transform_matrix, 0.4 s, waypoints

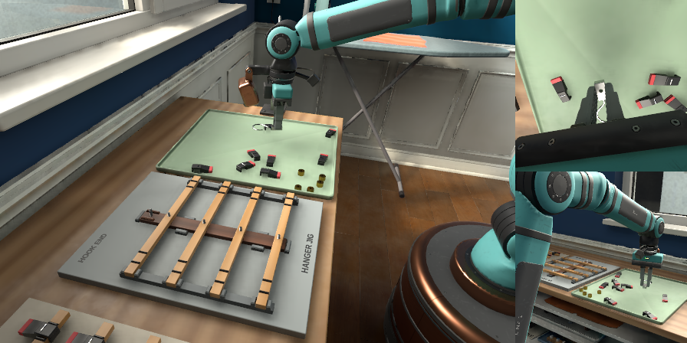R 766 -110 63, 0 0 -100, -18 98 0, 14. Base. Camera 738 763 467, 7 -83 -55, -99 -12 4
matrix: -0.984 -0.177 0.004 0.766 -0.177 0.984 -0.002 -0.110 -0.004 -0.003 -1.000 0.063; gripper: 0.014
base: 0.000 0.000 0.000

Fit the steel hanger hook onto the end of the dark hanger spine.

matrix: -0.997 -0.083 -0.003 0.838 -0.083 0.997 0.004 0.022 0.003 0.004 -1.000 0.085; gripper: 0.000
